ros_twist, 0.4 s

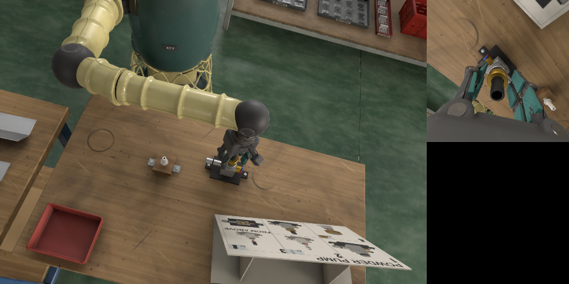R 726 220 108, 0 0 -100, 30 -95 0, 52. Base. Camera 1119 47 964, -45 12 -88, -1 99 14

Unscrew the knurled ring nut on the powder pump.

twist: {linear: {x: 0.000, y: -0.001, z: 0.000}, angular: {x: 0.00, y: 0.00, z: -1.95}}
gripper: {position: 0.052}
cmd_vel: {linear: {x: 0.000, y: 0.000}, angular: {z: 0.000}}
